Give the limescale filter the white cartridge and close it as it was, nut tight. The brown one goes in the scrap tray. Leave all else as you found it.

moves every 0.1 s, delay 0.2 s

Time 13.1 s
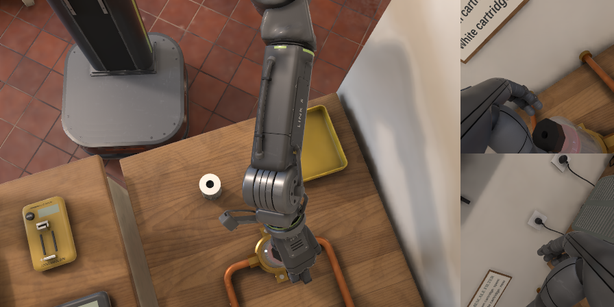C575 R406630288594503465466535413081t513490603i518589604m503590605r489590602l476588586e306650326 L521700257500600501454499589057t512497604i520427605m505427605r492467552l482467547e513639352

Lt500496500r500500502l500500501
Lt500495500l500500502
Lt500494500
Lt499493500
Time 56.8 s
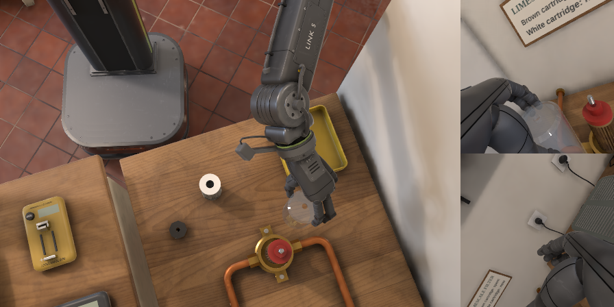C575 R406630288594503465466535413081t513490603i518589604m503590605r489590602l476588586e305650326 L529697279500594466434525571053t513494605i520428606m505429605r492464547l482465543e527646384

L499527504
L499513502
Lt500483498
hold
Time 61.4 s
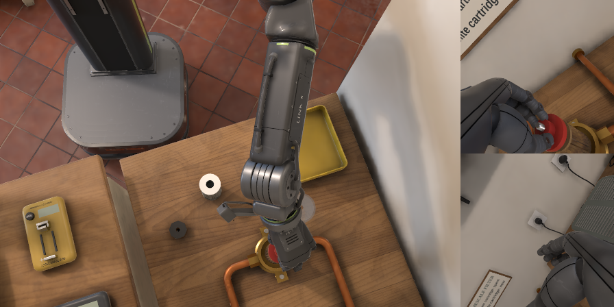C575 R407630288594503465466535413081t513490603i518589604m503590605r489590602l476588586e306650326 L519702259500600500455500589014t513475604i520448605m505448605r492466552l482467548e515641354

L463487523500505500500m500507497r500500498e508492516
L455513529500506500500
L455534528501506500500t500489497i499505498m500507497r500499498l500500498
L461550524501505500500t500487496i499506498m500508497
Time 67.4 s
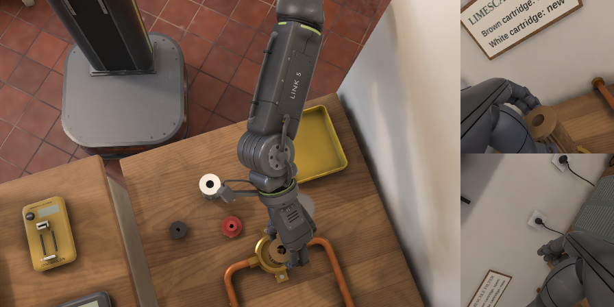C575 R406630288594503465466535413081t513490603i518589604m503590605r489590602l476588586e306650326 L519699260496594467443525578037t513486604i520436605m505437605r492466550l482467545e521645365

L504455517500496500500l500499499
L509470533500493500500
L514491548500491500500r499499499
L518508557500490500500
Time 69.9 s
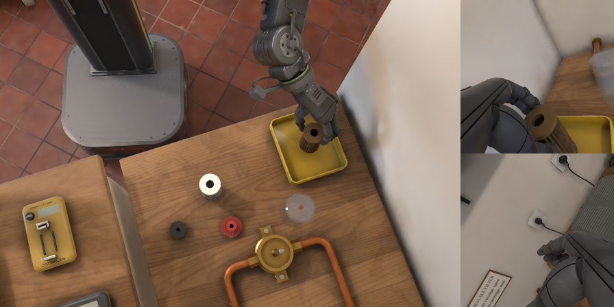C575 R406630288594503465466535413081t513490603i518589604m503590605r489590602l476588586e305650326 L538716317507595468418524553037t513486604i520436605m505437605r491464547l482465543e525658417

L499511501t501488498i500506499m500505499
L499507501t500496500i500502500m500502500
L499504501t500501500i500499500m500499500
L499502501t500501500i500499500m500499500
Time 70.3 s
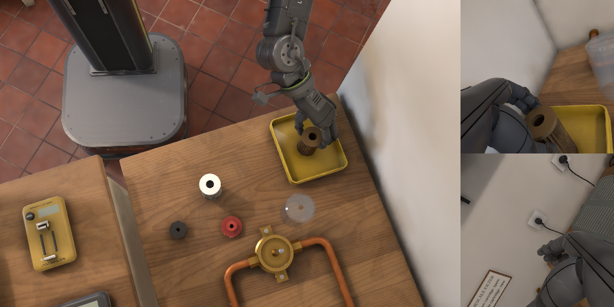C575 R406630288594503465466535413081t513490603i518589604m503590605r489590602l476588586e305650326 L539721317504595469418520553037t513486604i520436605m505437605r491464547l482465543e526655413

Lt500501500i500498500m500498500
Lt500502500i500497500m500498500
Lt500503500m500497500
hold
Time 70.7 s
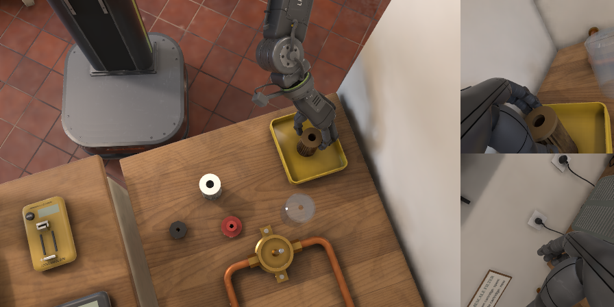C575 R406630288594503465466535413081t513490603i518589604m503590605r489590602l476588586e305650326 L539722317504595469418520553041t512488605i520433605m505435605r491464547l482465543e526654412

Lm500498500
L499494501t500503500i500497500m500495500r500501504l500501503
L499484501r500501503
L493475498500502500500r501502503l500501505
L481468493500506500500r500501504
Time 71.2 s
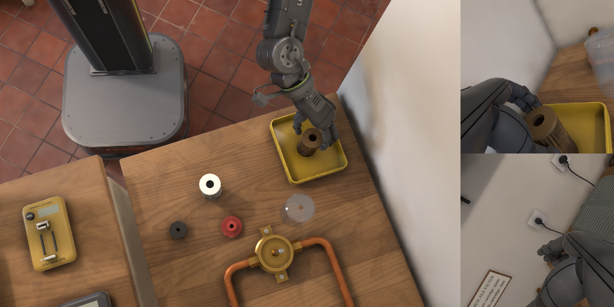C575 R406630288594503465466535413081t513490603i518589604m503590605r489590602l476588586e305650326 L538722317504595469418520553048t512491605i520431605m505431605r491465548l482465544e526654412

L466469485500511500500l501501503
L452474479499514499500r500499503
L443482474499516499500r500500502
L438487472499516499500l500500501
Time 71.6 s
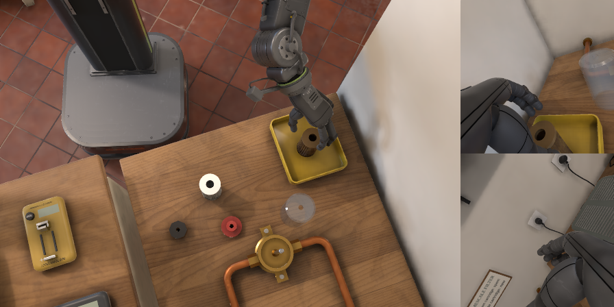C575 R406630288594503465466535413081t513490603i518589604m503590605r489590602l476588586e305650326 L534713315502595469421520557052t512493605i520429605m505428605r491467553l482467549e526654414

L436491471500516500500r500500501
L436494472500516500500
L436497472500517500500
L437501473500517500500
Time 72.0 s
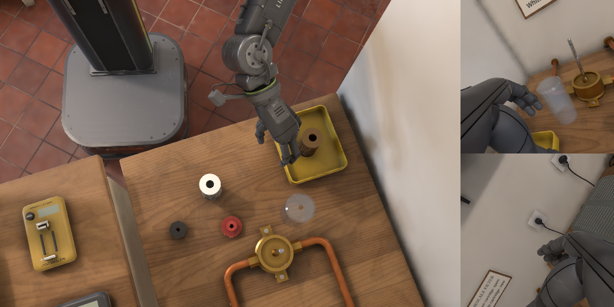C575 R406630288594503465466535413081t513490603i518589604m503590605r489590602l476588586e306650326 L515708306498595469432522570052t512493605i520429605m505428605r492466555l482467550e528652404

L443505476500516500500
L454510481499513500500
L469510488499510500500
L484507494
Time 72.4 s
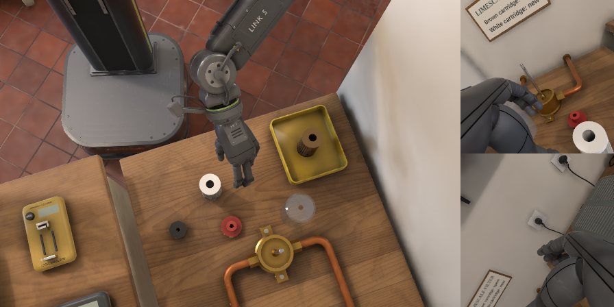C575 R406630288594503465466535413081t513490603i518589604m503590605r489590602l476588586e306650326 L494709296492595470447521582052t512493605i520429605m505428605r492466556l482467550e528650388

hold
hold
hold
L499499501
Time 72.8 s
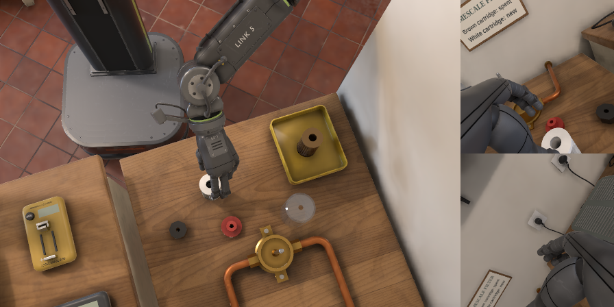C575 R406630288594503465466535413081t513490603i518589604m503590605r489590602l476588586e306650326 L487711293490595470454522586052t512493605i520429605m505428605r492466556l482467550e527650381

L499501501
L499509501t501495500i500503500m500503500r500500499l500500499
L498518502t500498500i500501500m500502500r500501500l501500500e498500489
L498525502t500494500i500503500m500503500r500500499
L498526502t500501500i500499500m500499500r500500501
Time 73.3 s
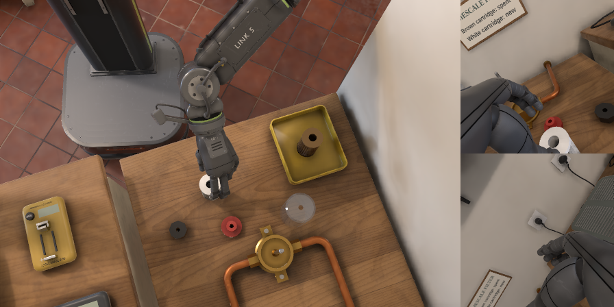C575 R406630288594503465466535413081t513490603i518589604m503590605r489590602l476588586e305650326 L486713293490595470454522586048t513491605i520430605m505430605r492466555l482467550e527650381

L499521502i500499500m500499500
L499515502t500498500i500503500m500503500
L499509502t500495500i500505500m500505500
L499506501i500505500m500505500
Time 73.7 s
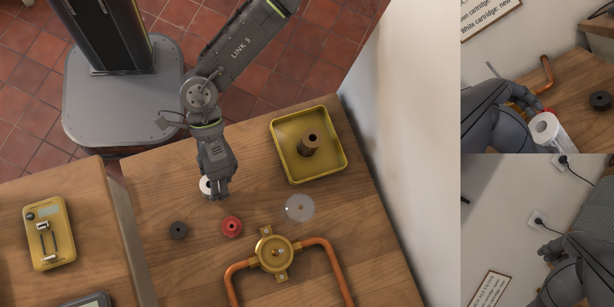C575 R406630288594503465466535413081t513490603i518589604m503590605r489590602l476588586e306650326 L486721293490595470454522586048t513491605i520430605m505430605r492466556l483467550e526651377

Lt500496500i500505500m500505500
Lt500501500i500501500m500501500
Lt500494499i500502500m500502499r500500499l500500499
Lt501488498i499505499m500505498r500500497l500500498
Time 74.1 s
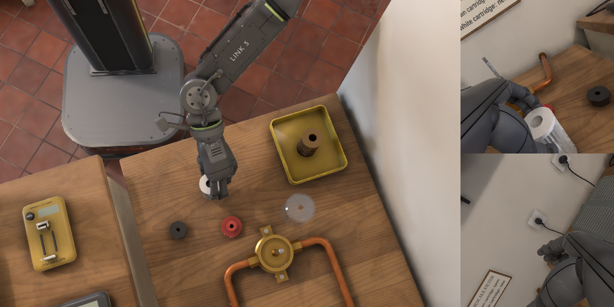C575 R406630288594503465466535413081t513490603i518589604m503590605r489590602l476588586e306650326 L486723293490595470454522586040t513487605i520435605m505435606r492466556l483467550e525652376

Lt501484497i499507499m500507498
Lr500500497l501500498
L500493500t500485497i499508499m500508498l501500498
L501483499r500500498
L507469493500499500500r500500498l500500498
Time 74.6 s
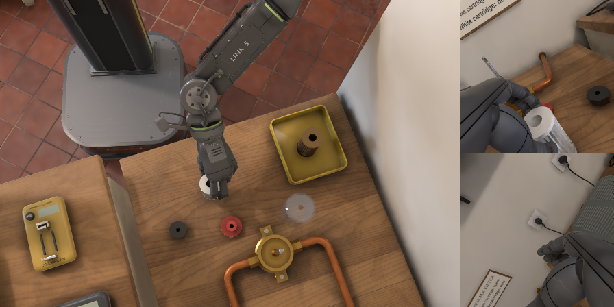C575 R406630288594503465466535413081t513490603i518589604m503590605r489590602l476588586e306650326 L486723293490595470454522586037t513485604i520436605m505435605r492467553l483467548e525652376

L514457486500498500500
L522448478500497500500t501485497r500500498l500500498
L527446472500496500500
L531447468500496500500
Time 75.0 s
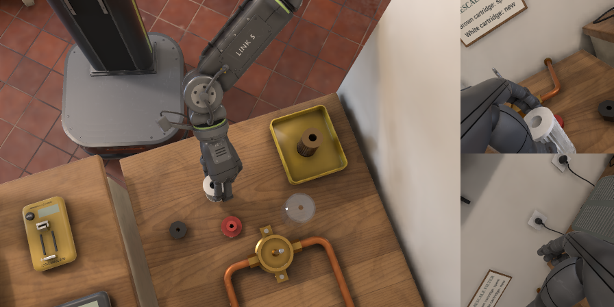C575 R406630288594503465466535413081t513490603i518589604m503590605r489590602l476588586e306650326 L489713290490595470453522585037t512485604i520436605m505436605r492467550l482467546e526650379

L533449466500496500500r500499498l500499499
L535451465499496499500e496485488
L535452463499496499500
L537455462499496499500
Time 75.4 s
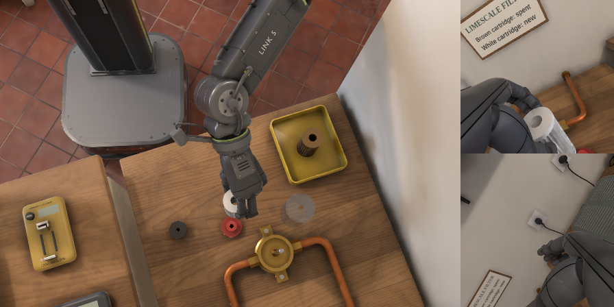C575 R406630288594503465466535413081t513490603i518589604m503590605r489590602l476588586e305650326 L500697279491595470449521583037t512485604i520436605m505436605r492466548l482466544e526647379

L538459460499495500500
L536471464499495500500m500508499r499499499l500499499
L529487471499496500500
L519498481499497499500
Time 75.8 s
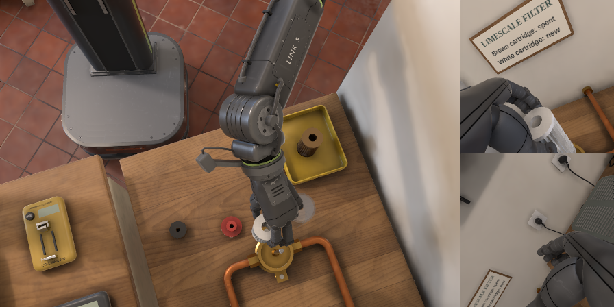C575 R406630288594503465466535413081t513490603i518589604m503590605r489590602l476588586e306650326 L513683266493595470445521581037t512485604i520436605m505436605r492466548l482466544e524642373

L510502490
L503502497
hold
hold
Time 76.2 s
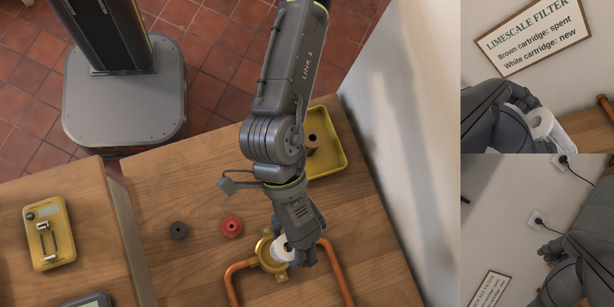C575 R407630288594503465466535413081t513490603i518589604m503590605r489590602l476588586e306650326 L519681260493595469443522579037t512485604i520436605m505436605r491465547l482465543e522640367

hold
L498499500501500499500
L498502499503500499500
L498514499
L498528500
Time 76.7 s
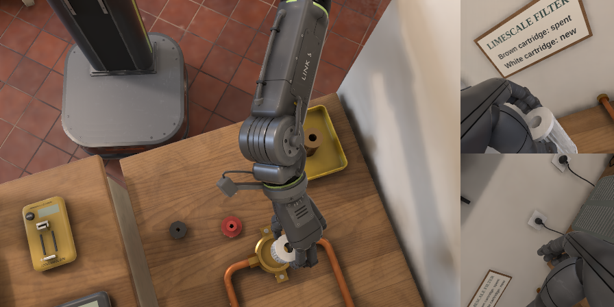C575 R406630288594503465466535413081t513490603i518589604m503590605r489590602l476588586e305650326 L519682260494595469443522579037t512485604i520436605m505436605r491465547l482465543e522640367

L499542501e497509491
L499551501e497511492
L499554502
L499553502
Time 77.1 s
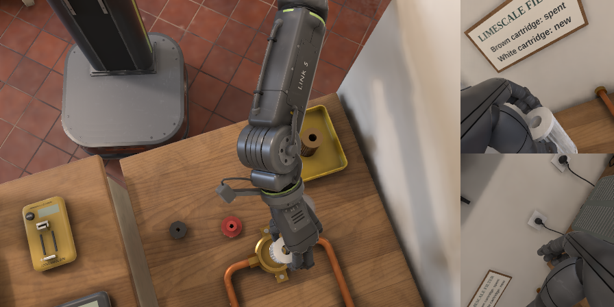C575 R406630288594503465466535413081t513490603i518589604m503590605r489590602l476588586e305650326 L519689259495596472443521580037t512485604i520436605m505436605r491465547l482465543e521642365

L499545502
L498535502
L499523501
L499514501t502489498i500505499m500506498r500499500
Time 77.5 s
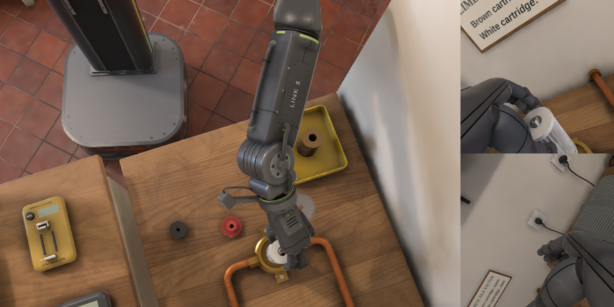C575 R406630288594503465466535413081t513490603i518589604m503590605r489590602l476588586e305649326 L519707259495596472443520580037t512485604i520436605m505436605r491465547l482465543e520647362

L499507501t501496500i500502500m500502500
L499504501t500501500i500499500m500499500r500501500
Lt499501500m500498500r500501500
L499500501t499501500i500498500m500498500
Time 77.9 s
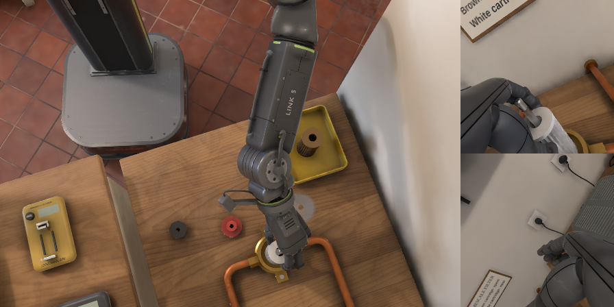C575 R406630288594503465466535413081t513490603i518589604m503590605r489590602l476588586e305649326 L519714259495596472443520580037t513486604i520436605m505436605r491464547l482465543e519649361

Lt499502500i500497500m500498500
Lt500503500i500497500m500497500
Lr500500501l500500501
Lr500502502l500500502
L499493501r500501505l500501502
L499484501r500500504l501502504
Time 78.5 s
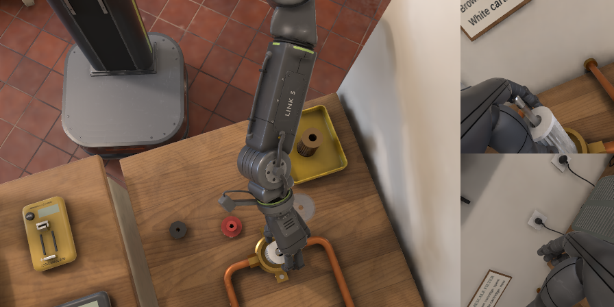C575 R406630288594503465466535413081t513490603i518589604m503590605r489590602l476588586e305649326 L519715259495596471443521580046t512490604i520432605m505431605r491466547l482465543e519650360

L498470501t500495500i500505500m500505500r500499506l501502506
L497456502501500500500e502483506
L491448506504503499500t500495500i500505500m500505500l500500502e503478508
L481447512507506497500t500496500i500504500m500504500
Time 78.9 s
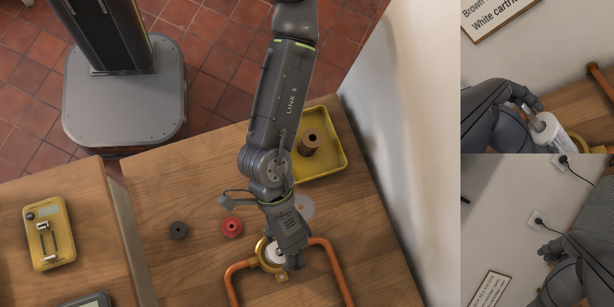C575 R407630288594503465466535413081t513490603i518589604m503590605r489590602l476588586e305649326 L519710259495596471443521580044t512489604i520433605m505432606r492466553l482467548e520648361

L470466519511510496500t500497500i499502500
L461496523513512496500t500499500i500501500
L460526525514512496500t500497500i500502500m500502500
L462546523513511496500t500499500i500501500m500501500
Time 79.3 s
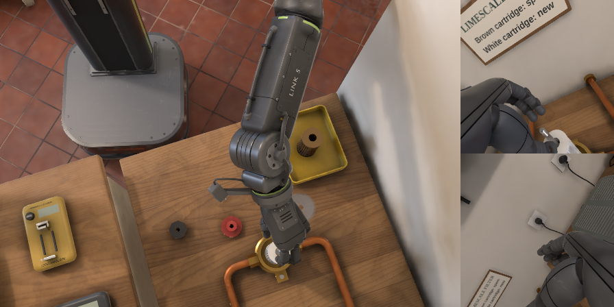C575 R406630288594503465466535413081t513490603i518589604m503590605r489590602l476588586e306650326 L514695262496597477448517584033t513484605i520438605m505438605r492466555l482467550e521642365

L468556520512510497500e493510484
L473561517510508497500i500499500m500499500e491511481
L480558513508506498500
L486549509505504499500
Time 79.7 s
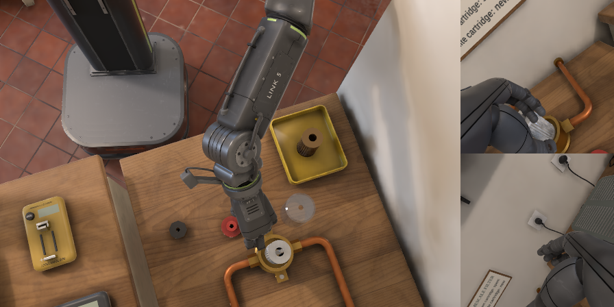C575 R406630288594503465466535413081t513490603i518589604m503590605r489590602l476588586e306650326 L502707270499600492459506591030t513482605i520440605m505439605r492466555l482467550e520643363

L492535506
L496519503501502500500
hold
hold
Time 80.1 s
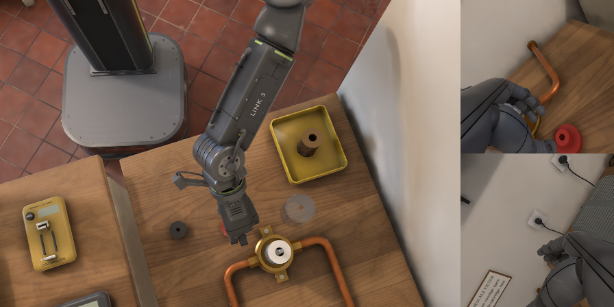C575 R406630288594503465466535413081t513490603i518589604m503590605r489590602l476588586e306650326 L497724273500600500465500594031t513482605i520439605m505438606r492466555l482467550e518647358

hold
L499499501
L499500501t500499500m500501500
L499506501t500495499i500502500m500503499r500500499
L499513501t500499500m500502500r500501500
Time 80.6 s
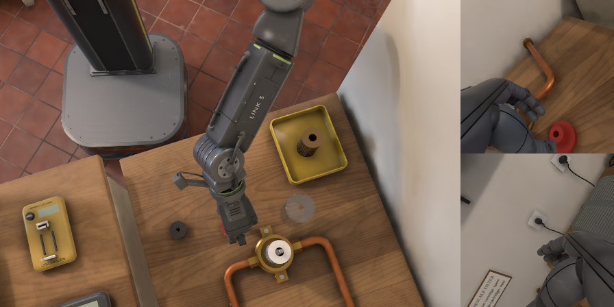C575 R406630288594503465466535413081t513490603i518589604m503590605r489590602l476588586e305650326 L497726273500600500466500594031t513482605i520439605m505438606r492466555l482467550e517648357

L499517501i500501500r500500501
L499518501r500500501
L499514501
L499510501t500498500i500503500m500503500
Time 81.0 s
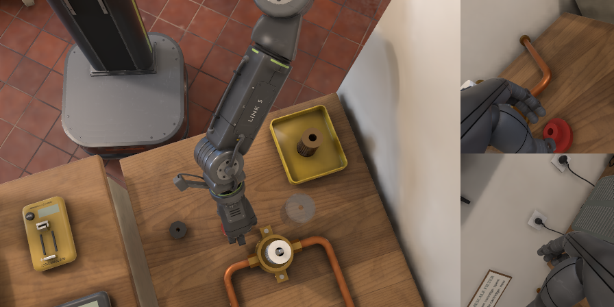C575 R406630288594503465466535413081t513490603i518589604m503590605r489590602l476588586e305650326 L497730273500600500466500594027t513481604i520440605m505441605r492466556l482467550e517650356

L499506501t500495500i500505500m500505500
L499504501i500505500m500505500
L499502501t500495500i500505500m500506500
Lt500496500i500505500m500506500
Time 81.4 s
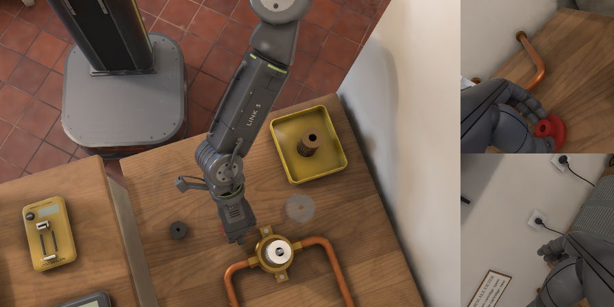C575 R406630288594503465466535413081t513490603i518589604m503590605r489590602l476588586e306650326 L497734273500600500466500594021t513478604i520444605m505444606r492466556l482467550e516652355

Lt500501500i500505500m500501500
Li500506500
Lt500494498i500501499m500504498r500500499
Lt501487497i499502499m500507498r500500498l500500498
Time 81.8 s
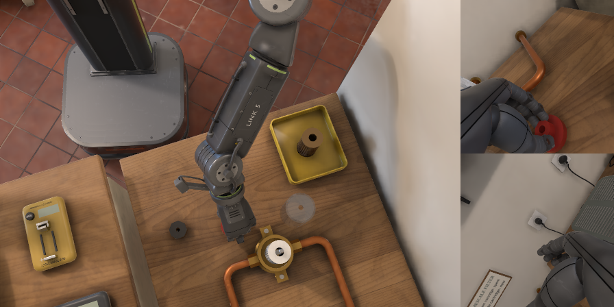C575 R406630288594503465466535413081t513490603i518589604m503590605r489590602l476588586e305650326 L497734273500600500466500594017t513477605i520449606m505447606r492466556l482467550e516652355

Lt501488497m500505498r500500497l501500498
L500497501t501488497i499504499m500506498l501500498
L500488501i499505498m499507497r500500498l501500498e501492501
L500475501t501488497r500500498
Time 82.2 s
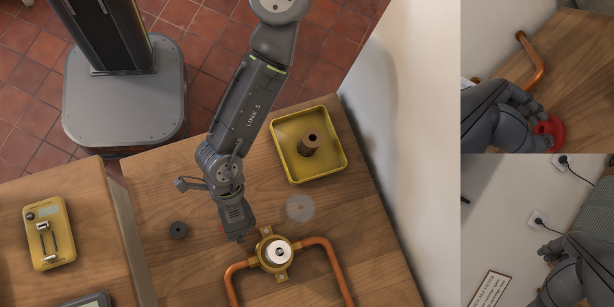C575 R406630288594503465466535413081t513490603i518589604m503590605r489590602l476588586e305650326 L497734273500600500466500594014t513475604i520449606m506448606r492466554l482467548e516652355

L502457499500499500500r500500498l500500498
L505443497m500507497r500500498l500500498
L510435494500498500500t501486496i499505498m500508497r500500498
L516434491500498500500t501485495i499506498m500509496r500500498l500499498e504478509
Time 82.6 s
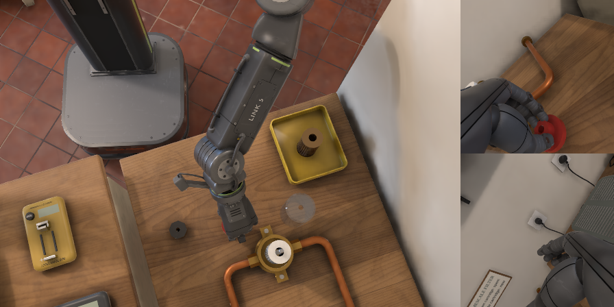C575 R406630288594503465466535413081t513490603i518589604m503590605r489590602l476588586e305650326 L497726273500600500465500594014t513475604i520449605m505448606r492467551l482467546e517649357

L522436487500497500500r500499498e501478505
L528439482500496500500
L536446477500495500500r500499499l500499499
L540456475500495500500
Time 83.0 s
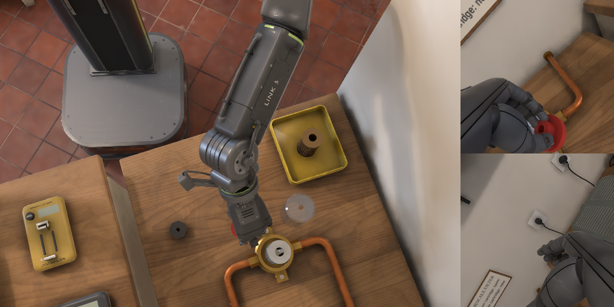C575 R406630288594503465466535413081t513490603i518589604m503590605r489590602l476588586e305650326 L503705269500600500463500593013t513475604i520449605m505448606r492466549l482466544e519642361

L537475477500495500500
L529492482500496499500t500485495r500499499
L517501490500497499500
L508502496
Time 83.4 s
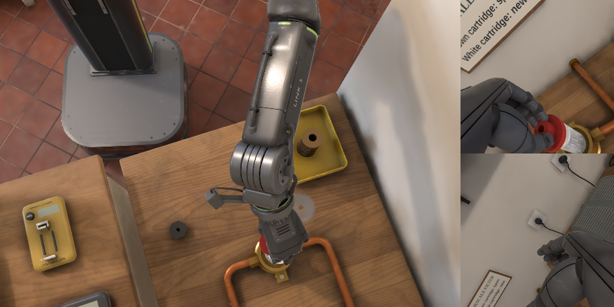C575 R406630288594503465466535413081t513490603i518589604m503590605r489590602l476588586e306650326 L516692261499600500458499591013t513475604i520449605m505448606r492465548l482465543e517638358

hold
hold
hold
hold
L499499500499500499500
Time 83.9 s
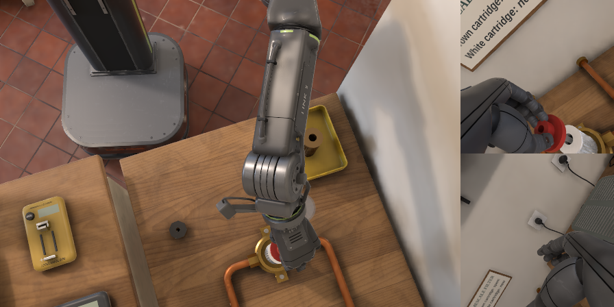C575 R406630288594503465466535413081t513490603i518589604m503590605r489590602l476588586e306650326 L519693259500600500456500590013t513475604i520449605m505448606r492465547l482465543e516638356

L498500500498500497500
L498501500
L498503500
L499505501
L499506501
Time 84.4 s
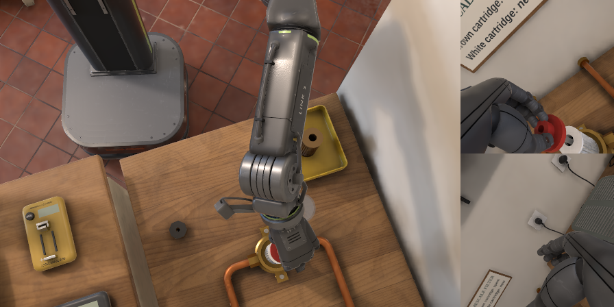C575 R406630288594503465466535413081t513490603i518589604m503590605r489590602l476588586e306650326 L519693259502600499456502590013t513475604i520449605m505448606r492465547l482465543e516638356

L499506501
L499506501
L499506501
L499506501
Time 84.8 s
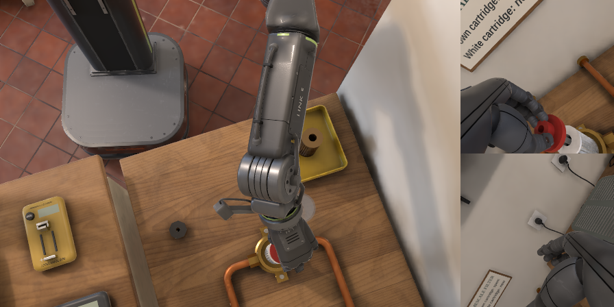C575 R406630288594503465466535413081t513490603i518589604m503590605r489590602l476588586e306650326 L519695259502600499456502590013t513475604i520449605m505448606r492465547l482465543e516639355

Lt499486496r499499499
hold
hold
hold
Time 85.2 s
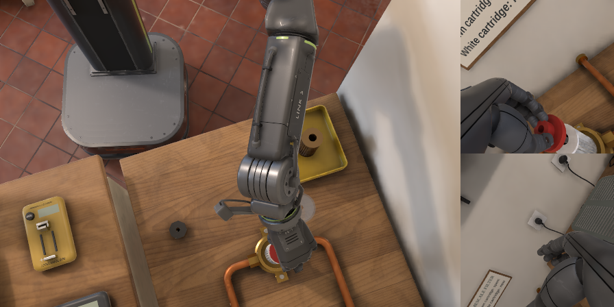C575 R406630288594503465466535413081t513490603i518589604m503590605r489590602l476588586e306650326 L519698259503600499456502590013t513475604i520449605m505448606r492464547l482465543e516640355

L499506502
L499513502e497501494
L499518501e497503496
L499517501
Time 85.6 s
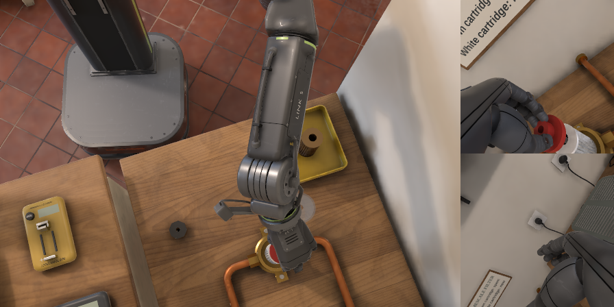C575 R406630288594503465466535413081t513490603i518589604m503590605r489590602l476588586e306650326 L519698259503600499456502590014t512475604i520450605m505448606r491464547l482465543e516640355

L499513502
L499509502t501488497i500504499m500507497
L499505501t500496499i500501500m500503499
L499503501t500501500i500499500m500499500
